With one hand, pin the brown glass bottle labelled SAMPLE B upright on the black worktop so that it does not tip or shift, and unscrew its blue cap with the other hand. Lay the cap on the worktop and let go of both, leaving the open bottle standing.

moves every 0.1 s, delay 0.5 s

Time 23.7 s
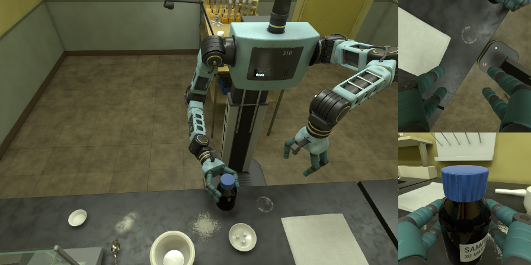C545 R535682358549508413413500451054t520465630i519535631m481539631r481462631e500676483 L584647365500600500449500586072t519546632i519458632m481458632r481542632e643590415

R562499508500485500500i501454480m501448478r501549479 L502510502500518500500t500487500i500519500m500519500r500481500
R556499508500487500500i501454481m501448478r501549480e517503481 L501510502500518500500t500496500i500506500m500506500r500494500
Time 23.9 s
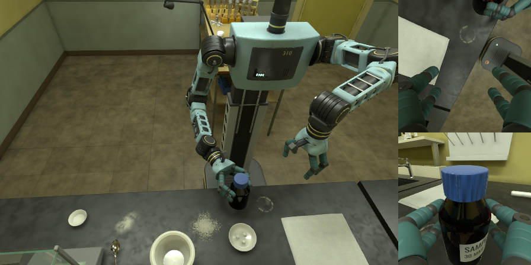C545 R543682359554509417416500445054t520465630i519535631m481539631r481462631e501677482 L584648365500600500456500590078t519548631i519453631m481453631r481547631e643590415

R549502508500488500500i501454480m501448478r501549479e516503483 L501511502500519500500t500501500i500498500m500498500r500502500
R539504506500491500500i501454480m501448478r501549479 L501511502500518500500t500503500i500494500m500494500r500506500
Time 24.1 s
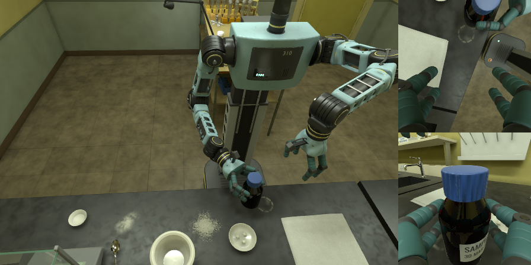C545 R558682361563509423423500436054t520465630i519535631m481539631r481462631e504678478 L584650365500600500468500595077t519547631i519454631m481454631r481546631e644592414

R530508505500493500500i501454480m501448478r501549479 L501511502500518500500
R520510504500495500500i501454480m501448478r501549479 L501511502500517500500t500498500i500500499m500500499r500500499
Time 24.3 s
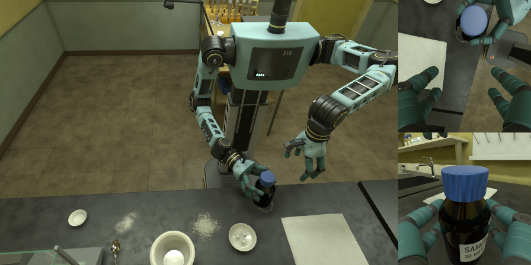C545 R568682362570509429428500430054t520465630i519535631m481539631r481462631e506678475 L585652365500600500478500598068t519543631i519458631m481458631r481542631e644593414

R510512502i502454480m501448478r502549479 L501512502500516500500i500501500m500501500r500499500
R504511502i502454480m502448478r502549479 L500510502499514500500t500497500i500505500m500505500r500495500e500503499
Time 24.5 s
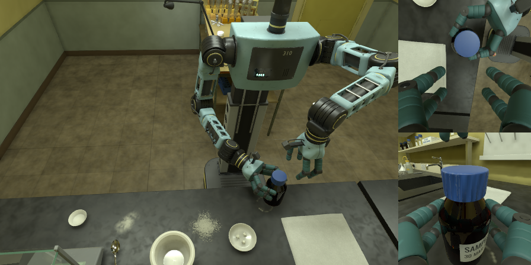C545 R577682364574509434434500425054t520465630i519535631m481539631r481462631e509679472 L585654365500600500489500599062t519541631i519462631m481462631r481538631e644594414

R501509501i502454480m502448478r502549479 L500508502499511500500t500488499i500519498m500519498r500481498
R500505502i502454480m502448478r502549479 L500505502t500495500i500508500m500508500r500492500
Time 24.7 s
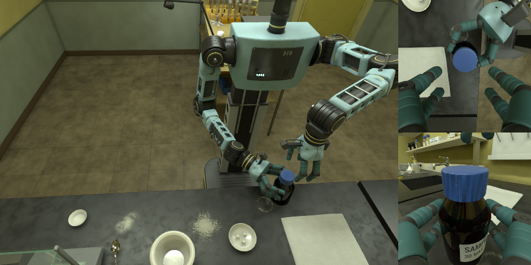C545 R583684365577509437437500422054t520465630i519535631m481539631r481462631e511679471 L585656365500600500500500600067t519542631i519459631m481459631r481541631e645595414

R500504502i502454480m502448478r502549479 L500503501500503500500t500501500i500497500m500497500r500503500
Ri502454480m502449478r502549479
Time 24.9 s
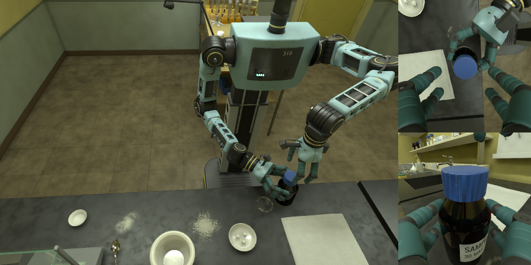C545 R585686365579509439439500421054t520465630i519535631m481539631r481462631e512679470 L585658366500600500510500600065t519541631i519459631m481459631r481541631e645596413

Ri502454481m502449479r502549480 L500500500
Ri502454480m502449479r502549479
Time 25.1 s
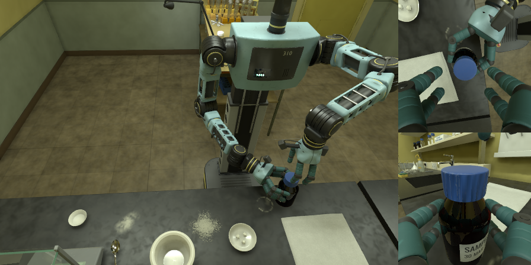C545 R586687365579509439439500421054t520465630i519535631m481539631r481462631e512679469 L585659366500600500516500599062t519540631i519461631m481461631r481539631e645597413

Ri502454480m502449479r502549479
Ri502454480m502449479r502549479
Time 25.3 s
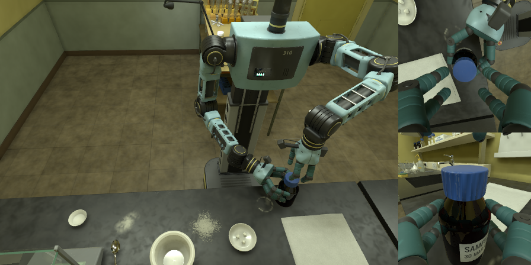C545 R586687365579508439439500421054t520465630i519535631m481539631r481462631e512679469 L585660366500600499519501598047t519534631i519470631m481470631r481530631e645596413

Ri502454480m502450479r502549479
Ri502454480m502449479r502549479
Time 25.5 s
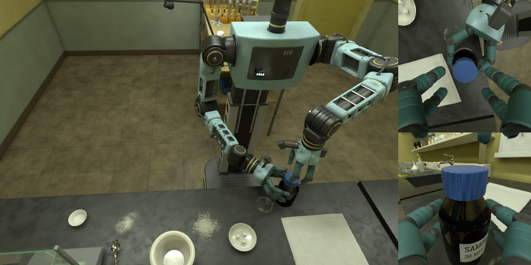C545 R586687365579509439439500421054t520465630i519535631m481539631r481462631e512679469 L585660366500600500520500598059t519538631i519462631m481462631r481537631e645597413

Ri502454480m502449479r502549479 L500499501
Ri502454480m502449479r502549479
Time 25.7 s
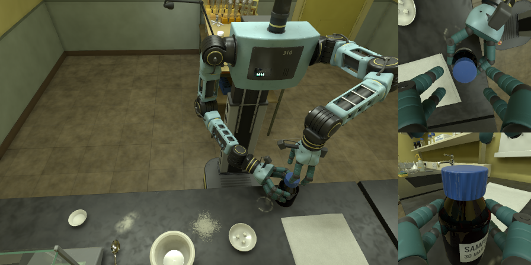C545 R586687365579509439439500421054t520465630i519535631m481539631r481462631e512679469 L585660366500600500520500598061t519539631i519461631m481461631r481539631e645597413

Ri502454480m502449479r502549479
Ri502454480m502449479r502549479
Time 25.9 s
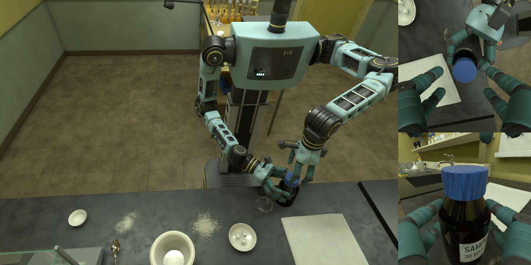C545 R586687365579509439439500421054t520465630i519535631m481539631r481462631e512679469 L585660366500600500520500598061t519539631i519461631m481461631r481539631e645597413

Ri502454480m502449479r502549479
Ri502454480m502449479r502549479
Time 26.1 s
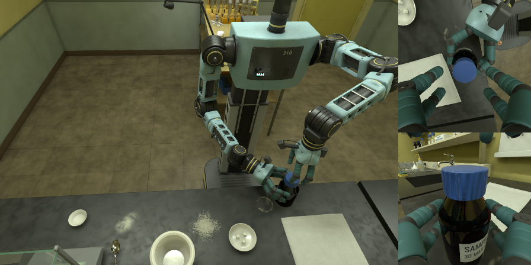C545 R586687365579509439439500421054t520465630i519535631m481539631r481462631e512679469 L585660366500600500520500598061t519539631i519461631m481461631r481539631e645597413

Rt499523495i502463488m502460488r502539488
R499503502t499508499i501487498m501485498r501514498
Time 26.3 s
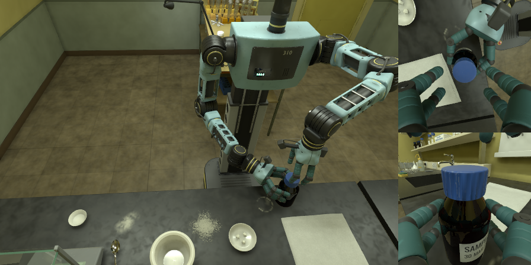C545 R586687365579509439439500421054t520465630i519535631m481539631r481462631e512679469 L585660366500600500520500598061t519539631i519461631m481461631r481539631e645597413

R499502502t500499500i500501500m500501500r500499500
Rt500497500i500503500m500503500r500497500
R499503502t500495500i500504500m500505500r500495500
R499505501t499490500i500509500m500509500r500491500
R499507501t499490501i500509500m500507500
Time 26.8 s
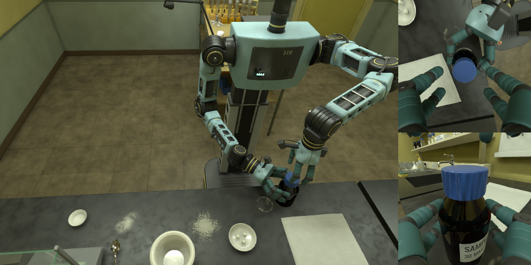C545 R586687365579509439439500421054t520465630i519536631m481539631r481462631e512679469 L585660366500600500520500598061t519539631i519461631m481461631r481539631e645597413

R500507501t499493501m500502500r500497500
R501507501t500499501i500502500
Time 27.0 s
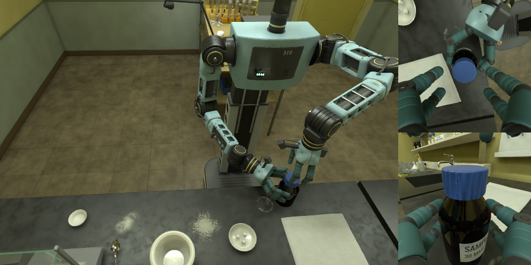C545 R586687365579509439439500421058t520463630i519538631m481541631r481460631e512679469 L585660366500600500520500598061t519539631i519461631m481461631r481539631e645597413

Ri500499500m500498500
Rt500502500
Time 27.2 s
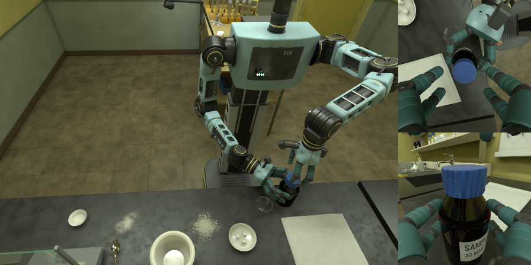C545 R586688365579509439439500421062t520461630i519540631m481542631r481459631e512679469 L585660366500600500520500598061t519539631i519461631m481461631r481539631e645597413

Rr500501500
hold
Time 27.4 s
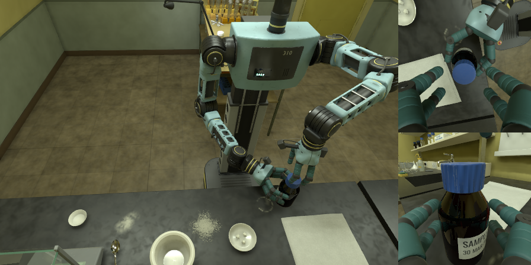C545 R586689365579509439439500421077t519453631i519546631m481548631r481453631e513679469 L585660366500600500520500598061t519539631i519461631m481461631r481539631e645597413

hold
hold
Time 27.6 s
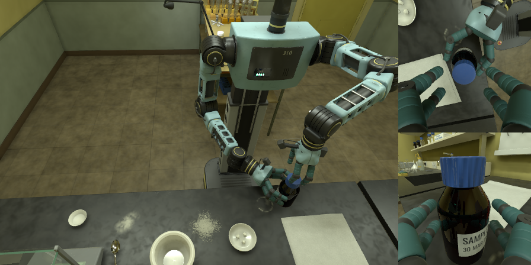C545 R586690365579509439439500421079t519452631i519548631m481548631r481453631e513679469 L585660366500600500520500598061t519539631i519461631m481461631r481539631e645597413

hold
R500500501
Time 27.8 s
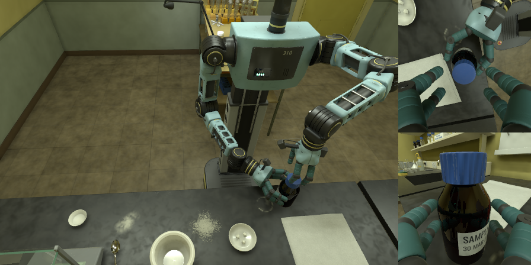C545 R586691365579509439439500421077t519454631i519547631m481547631r481453631e513679469 L585660366500600500520500598061t519539631i519461631m481461631r481539631e645597413

hold
hold
R500500501
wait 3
R499499501 L501505500500506500500
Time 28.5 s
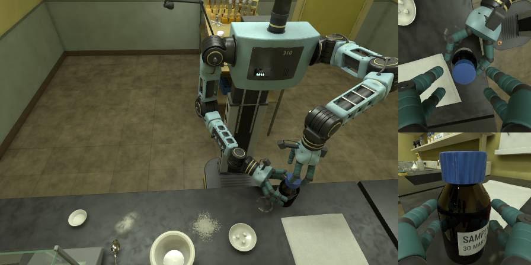C545 R586691365579509439439500421076t519454631i519546631m481547631r481454631e513679469 L585660366500600500520500598061t519539631i519461631m481461631r481539631e645597413

R499499502499500500500 L503511499500511500500
R499500502 L503517499500515500500
L502518500500516500500i500501500m500501500
L501518501500515500500
L500516501500514500500r500499500
